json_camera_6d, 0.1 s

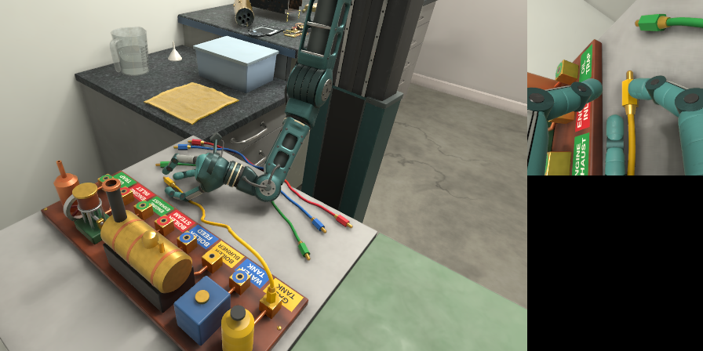R -229 6 883, -91 13 38, 34 75 56, 35, tips 0 -23 153, 20 12 152, -27 15 154. Base. Camera 581, 5 -79 -61
{"arm": {"position": [-0.229, 0.006, 0.883], "rotation": [0.218, -0.645, 0.733, 0.341, 0.754, 0.562], "gripper": 0.035, "thumb": [0.000, -0.023, 0.153], "index": [0.020, 0.012, 0.152], "middle": [-0.027, 0.015, 0.154]}, "base": [0.000, 0.000, 0.000]}

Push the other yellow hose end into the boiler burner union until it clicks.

{"arm": {"position": [-0.229, 0.004, 0.881], "rotation": [0.218, -0.649, 0.728, 0.342, 0.750, 0.566], "gripper": 0.038, "thumb": [0.000, -0.022, 0.152], "index": [0.020, 0.012, 0.152], "middle": [-0.031, 0.018, 0.155]}, "base": [0.000, 0.000, 0.000]}
